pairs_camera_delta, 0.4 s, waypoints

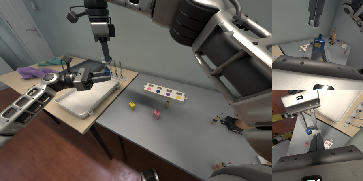R -120 -137 379, 0 76 65, -24 -63 74, 2. L -125 -66 403, 97 -16 18, 24 63 -73, 30. Base. Head -16 41. Camera 407, 0 -76 -65

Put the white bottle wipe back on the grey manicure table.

R: position x=+0 y=-7 z=-3 rotation rx=-0.1 ry=+0.0 rz=-0.1 grip=-2 | L: position x=+0 y=+0 z=+0 rotation rx=-0.1 ry=+0.0 rz=+0.0 grip=-10 | base forward=+0 left=+0 turn_left=+0.0 | head pan=+0.1 tilt=+0.0
